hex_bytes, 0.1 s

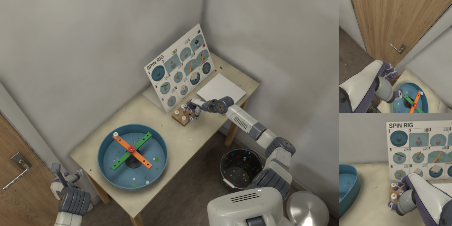R 93 1381 834, -54 80 -28, -46 0 89, 21, tips 15 22 124, 15 72 125, 7 43 75, -10 40 66, -22 39 59. L -325 1027 387, 17 64 75, 89 -42 15, 40, tips 15 -19 124, 21 -74 125, 4 -75 125, -12 -75 122, -28 -77 109. Camera 1470, 0 85 52, 100 0 0

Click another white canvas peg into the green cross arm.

7FA800800800800800C7D80080080080080080080080080080080080080080080080080080080080080094C800800800800800800800800800800800800800800800
